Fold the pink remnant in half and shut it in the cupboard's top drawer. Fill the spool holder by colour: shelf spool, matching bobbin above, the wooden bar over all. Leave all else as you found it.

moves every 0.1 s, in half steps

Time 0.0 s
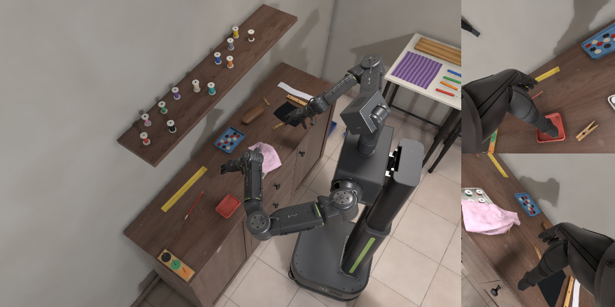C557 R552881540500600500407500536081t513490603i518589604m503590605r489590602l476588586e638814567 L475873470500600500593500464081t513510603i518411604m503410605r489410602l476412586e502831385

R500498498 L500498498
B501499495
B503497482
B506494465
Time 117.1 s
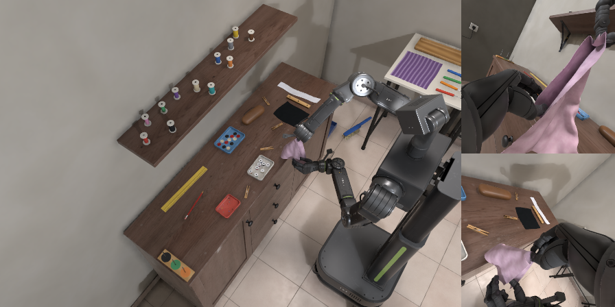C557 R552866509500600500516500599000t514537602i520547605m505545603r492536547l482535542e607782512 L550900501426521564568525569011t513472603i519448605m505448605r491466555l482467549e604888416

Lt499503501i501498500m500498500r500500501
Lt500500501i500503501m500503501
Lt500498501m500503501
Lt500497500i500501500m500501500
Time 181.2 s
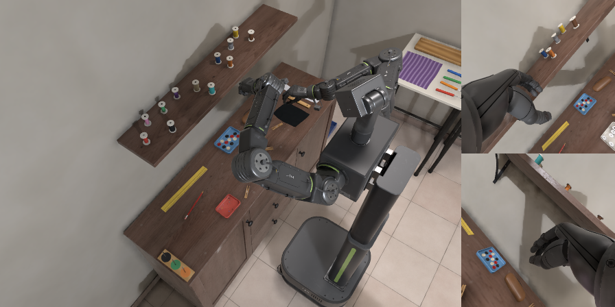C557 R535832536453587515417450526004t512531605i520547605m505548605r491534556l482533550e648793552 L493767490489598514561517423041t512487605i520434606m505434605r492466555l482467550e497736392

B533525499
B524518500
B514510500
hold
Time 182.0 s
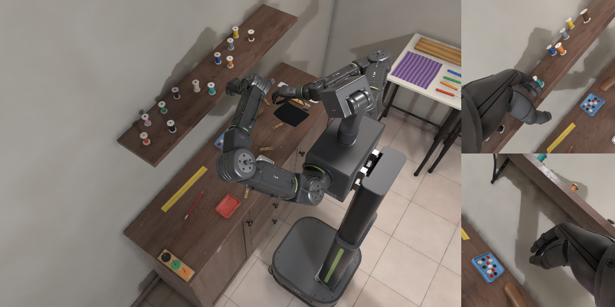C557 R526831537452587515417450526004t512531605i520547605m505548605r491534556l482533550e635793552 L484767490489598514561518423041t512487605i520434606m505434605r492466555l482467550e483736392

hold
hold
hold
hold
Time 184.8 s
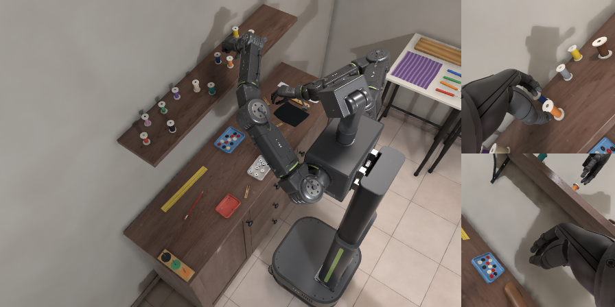C557 R525832537453587515417450526004t512531605i520547605m505548605r491534556l482533550e635793552 L479769552482596521563528427041t512487605i520434606m505434605r492466555l482467550e498750450

L499498496
L500496492
hold
hold
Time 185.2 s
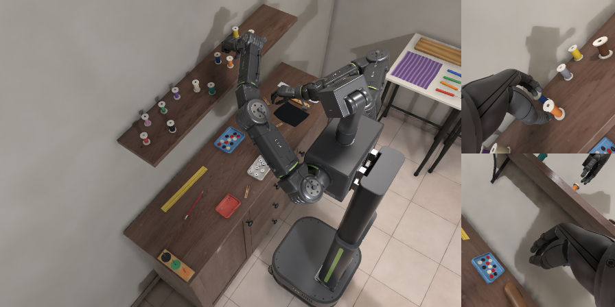C557 R525831537453587515417450526004t512531605i520547605m505548605r491534556l482533550e635793552 L479769551482596521563528427041t512487605i520434606m505434605r492466555l482467550e498750450

hold
hold
L490512500
L483524504e490530514
L483536504
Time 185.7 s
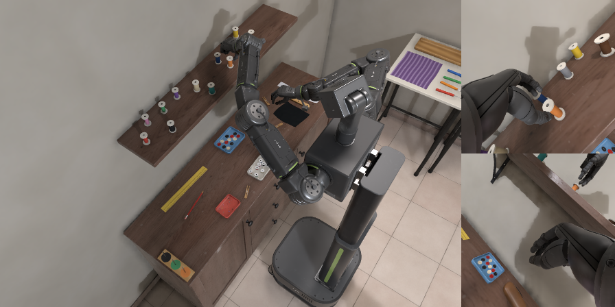C557 R525831537453587515417450526004t512531605i520547605m505548605r491534556l482533550e635793552 L477771552482596521563527427041t512487605i520434606m505434605r492466555l482467550e497751451

L489542502
L496542499
L501536496
L501522494
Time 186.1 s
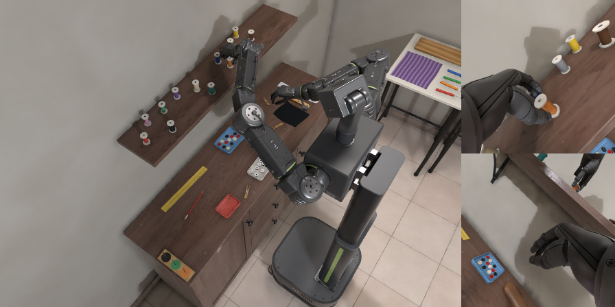C557 R525831537453587515417450526004t512531605i520547605m505548605r491534556l482533550e635793552 L476778553482596521563528427041t512487605i520434606m505434605r492466555l482467550e494755451

hold
hold
L501500496
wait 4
L503498495
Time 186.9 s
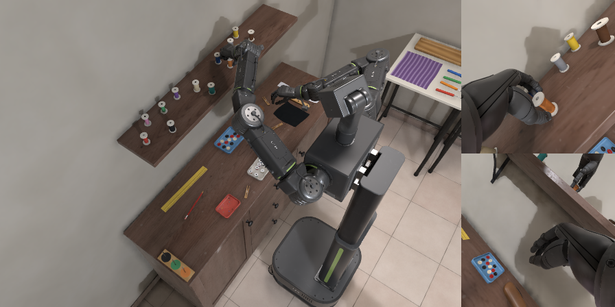C557 R525831537453587515417450526004t512531605i520547605m505548605r491534556l482533550e635793552 L476779553482596521563528427041t512487605i520434606m505434605r492466555l482467550e494756451

hold
hold
hold
Lt501495500i500503500m500503500
Lt501490500i500509500m500508500
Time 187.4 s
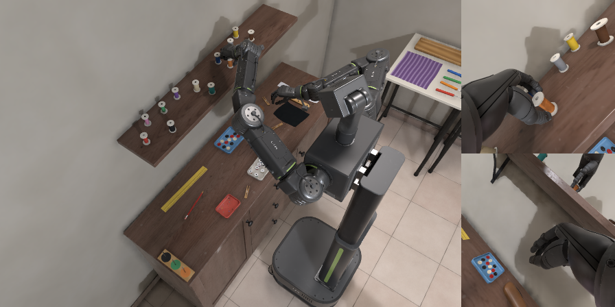C557 R525831537453587515417450526004t512531605i520547605m505548605r491534556l482533550e635793552 L476779552482596521563528427040t512487605i520435606m505435605r492466555l482467550e494756451

Lt500486500i500513500m500512500
Lt500488500i500513500m500512500
Lt500497499i500502499m500501499
Lt501491497i499503498m500501498r500500499l500500498
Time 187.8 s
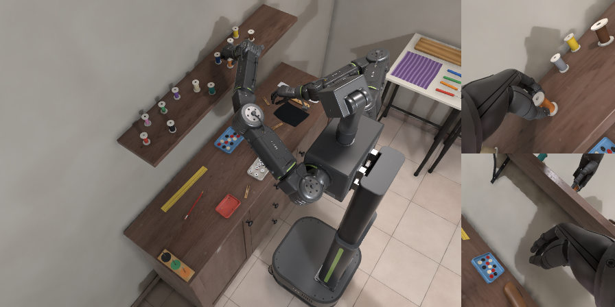C557 R525831537453587515417450526004t512531605i520547605m505548605r491534556l482533550e635793552 L476779552482596521563528427024t512480606i520443607m505443606r492466555l482467550e494755451

Lt502485494i499505497m500503497r500500497
Lt502484495i499507498m500505498l501500498
Li499509498m500507498l501500498
Lr500500498
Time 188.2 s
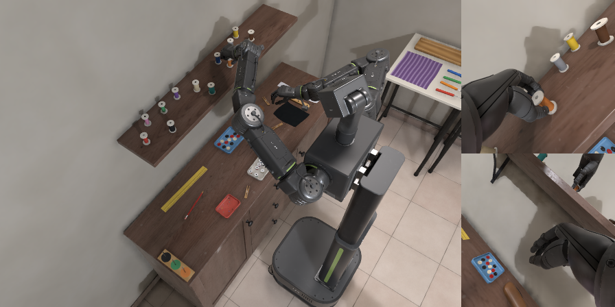C557 R525832537453587515417450526004t512531605i520547605m505548605r491534556l482533550e635793552 L476779553482596521563528427023t513477604i520442605m506442605r492466553l483467548e494756451

Lr500500498l500500498
Lr500500498l500500498
hold
Lr500500498l500500498
hold
L506486491
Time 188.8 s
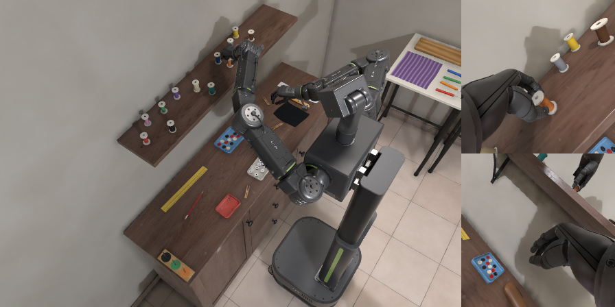C557 R525831537453587515417450526004t512531605i520547605m505548605r491534556l482533550e635793552 L476779552482596521563528427022t513477604i520442605m506443605r492466549l482467545e494756451

L516462483r500499498l500499499
L541454466
L571462443
L596480424e488446446
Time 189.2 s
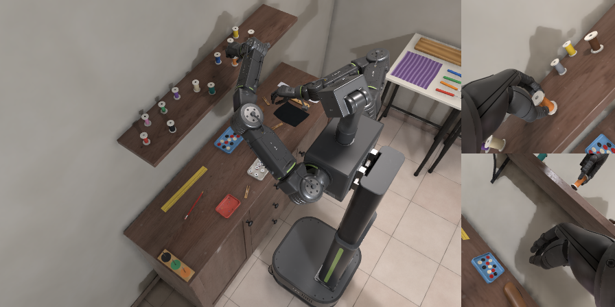C557 R525832537452587515417450526004t512531605i520547605m505548605r491534556l482533550e635793552 L484773547482596521563528427022t513477604i520442605m506443605r492465548l482466544e493751447

L608488415e502432441
L609496411r499499499l500499499e523416438
L606502408499498498500e533416440
L585514401499494498500e532422436
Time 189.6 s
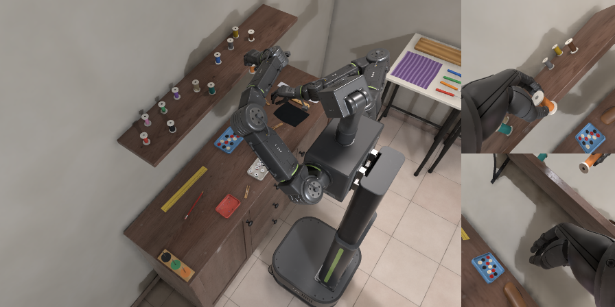C557 R525831537452587515417450526004t512531605i520547605m505548605r491534556l482533550e635793552 L502772533481596522563529428022t513477604i520442605m506443605r491464547l482465543e495738436

L548532390497488497500e519438428
L504548386496484499500e499460428
L467560387496480499500e482480430
L443566394498478500500e484484430
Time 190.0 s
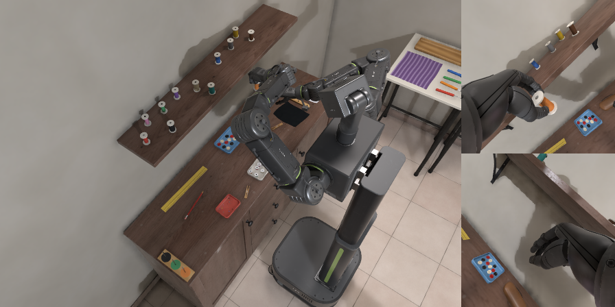C557 R525831537452587515417450526004t512531605i520547605m505548605r491534556l482533550e635793552 L503780515480596520569528434022t513477604i520442605m506443605r491464547l482465543e496730424

L434570398499478498500e483490434
L431572400499478498500e478498437
L433570400498478500500
L431570400498476500500
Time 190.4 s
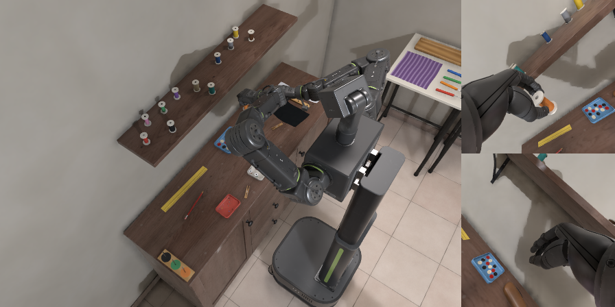C557 R525831537452587515417450526004t512531605i520547605m505548605r491534556l482533550e635793552 L491792498478596517577528443022t513477604i520442605m506443605r491464547l482465543e492729413

L431570400498476500500
L429572399498476500500e461528446
L429574399498476500500e464532444
L431572400498478500500e464536442
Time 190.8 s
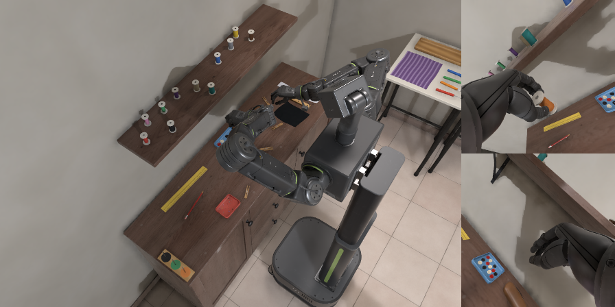C557 R525832537453587515417450526004t512531605i520547605m505548605r491534556l482533550e635793552 L479804482476596514584528454022t513477604i520442605m506443605r491464547l482465543e485734403

L433572400498478500500e463542440
L433570400498478500500e465544438
L431572402500476500500e465550438
L431572402500476500500e470554435
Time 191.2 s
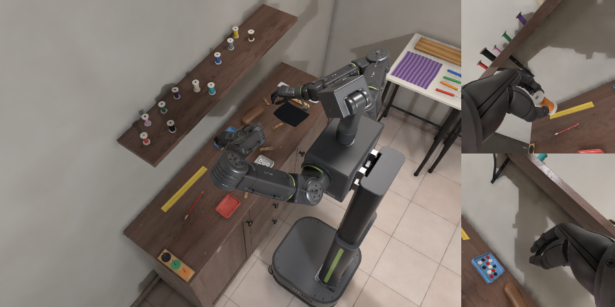C557 R525831536452587515417450526004t512531605i520547605m505548605r491534556l482533550e635793552 L467816466475596511590527465022t513477604i520442605m506443605r491464547l482465543e479741392

L431572402500476502500e472556434
L435572400498478501500e473570424
L435570400498478500500e474592410
L437572399498478500500e481612397
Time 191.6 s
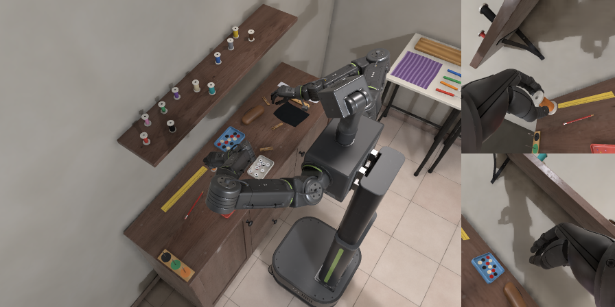C557 R525831537452587515417450526004t512531605i520547605m505548605r491534556l482533550e635793552 L455828450474596507593527476022t513477604i520442605m506443605r491464547l482465543e474753379

L438572397500476500500e494620394
L443574394500476502500e509616393
L447572395500478502500e524608397
L449572393500478502500e538606406
